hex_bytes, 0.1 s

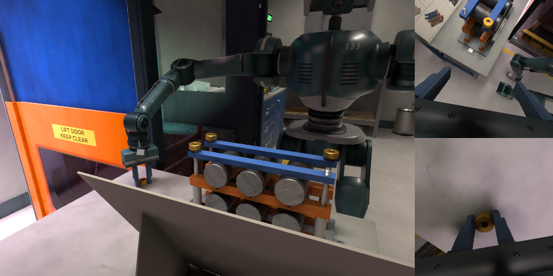R -227 405 767, 0 100 0, -86 0 -52, 31. L 457 112 495, -54 83 10, 18 0 98, 110. Base. Camera 417, -1 31 95, 100 2 0

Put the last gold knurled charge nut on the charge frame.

81280075A800800800FFF800800800800800800000800800800
